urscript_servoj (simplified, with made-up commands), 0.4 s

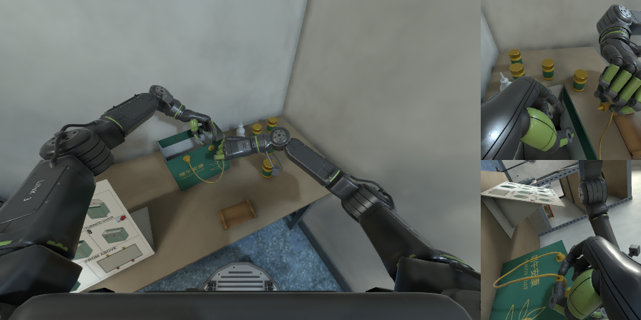R joints 49 23 -55 84 114 -52 -97, 485 74 961, 28 66 -70, -45 73 51, 4, tips 18 31 107, 19 55 109, 6 45 63, -10 43 56, -22 42 51. L joints 80 26 -83 43 133 -80 -36, 560 124 980, -53 -31 -79, -52 85 1, 14, tips 16 -26 124, 15 -68 125, 6 -44 74, -10 -40 66, -21 -39 59. Torso joints 447. Base. Head 0 50. Camera 102 1 1412, 64 0 -77, 0 -100 0
right: servoj([0.8627, 0.3983, -0.9648, 1.4645, 1.9921, -0.9098, -1.6861])
right: rq_move(245)
right: set_thumb([0.018, 0.031, 0.107])
right: set_index([0.019, 0.055, 0.109])
right: set_middle([0.006, 0.045, 0.063])
right: set_ring([-0.010, 0.043, 0.056])
right: set_little([-0.022, 0.042, 0.051])
left: servoj([1.3946, 0.4608, -1.4488, 0.7478, 2.3147, -1.4019, -0.6285])
left: rq_move(217)
left: set_thumb([0.016, -0.026, 0.124])
left: set_index([0.015, -0.068, 0.125])
left: set_middle([0.006, -0.044, 0.074])
left: set_ring([-0.010, -0.040, 0.066])
left: set_little([-0.021, -0.039, 0.059])
set_torso([0.447])
set_base([0.000, 0.000, 0.0000])
set_head([-0.0012, 0.8713])

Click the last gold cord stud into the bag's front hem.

right: servoj([0.9088, 0.2743, -0.9319, 1.2505, 2.0667, -1.0591, -1.8326])
right: rq_move(250)
right: set_thumb([0.017, 0.031, 0.106])
right: set_index([0.020, 0.050, 0.105])
left: servoj([1.3805, 0.4665, -1.4462, 0.7603, 2.3094, -1.3903, -0.6318])
left: rq_move(216)
left: set_thumb([0.015, -0.026, 0.124])
left: set_index([0.016, -0.067, 0.125])
left: set_ring([-0.010, -0.040, 0.065])
left: set_little([-0.021, -0.040, 0.060])
set_base([0.000, 0.000, -0.0001])
set_head([0.0003, 0.8707])
